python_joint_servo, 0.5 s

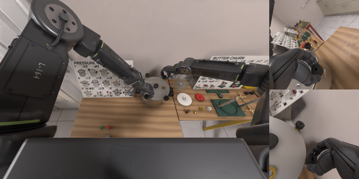R joints 90 54 -116 98 69 -28 26, 557 -224 164, 0 0 -100, 86 51 0, 24, tips 11 21 104, 21 57 105, 5 58 105, -9 36 47, -18 35 43. L joints 111 0 -143 103 20 6 79, 394 -78 164, 0 0 -100, 7 100 0, 24, tips 10 -21 104, 21 -58 105, 5 -57 105, -8 -36 47, -18 -35 42. Torso joints 876. Base. Head 0 58. Camera 123 -1 681, 53 0 -85, 0 -100 0
right.servo_j([1.565, 0.949, -2.027, 1.702, 1.203, -0.497, 0.451])
right.gripper.move(0.024)
right.move_thumb(0.011, 0.021, 0.104)
right.move_index(0.021, 0.057, 0.105)
right.move_middle(0.005, 0.058, 0.105)
right.move_ring(-0.009, 0.036, 0.047)
right.move_little(-0.018, 0.035, 0.043)
left.servo_j([1.930, 0.002, -2.493, 1.804, 0.345, 0.099, 1.383])
left.gripper.move(0.024)
left.move_thumb(0.010, -0.021, 0.104)
left.move_index(0.021, -0.058, 0.105)
left.move_middle(0.005, -0.057, 0.105)
left.move_ring(-0.008, -0.036, 0.047)
left.move_little(-0.018, -0.035, 0.042)
torso.move(0.876)
base.move(0.000, 0.000, 0.000)
head.move(-0.001, 1.012)

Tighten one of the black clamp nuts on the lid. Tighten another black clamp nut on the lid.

right.servo_j([1.554, 0.951, -2.011, 1.714, 1.122, -0.525, 0.564])
right.gripper.move(0.009)
right.move_thumb(0.021, 0.049, 0.093)
right.move_index(0.018, 0.042, 0.100)
right.move_middle(0.005, 0.045, 0.100)
right.move_ring(-0.009, 0.035, 0.047)
right.move_little(-0.017, 0.034, 0.043)
left.servo_j([1.931, -0.001, -2.495, 1.801, 0.345, 0.104, 1.383])
left.gripper.move(0.008)
left.move_thumb(0.013, -0.046, 0.095)
left.move_index(0.018, -0.044, 0.101)
left.move_middle(0.005, -0.045, 0.101)
left.move_little(-0.018, -0.034, 0.043)
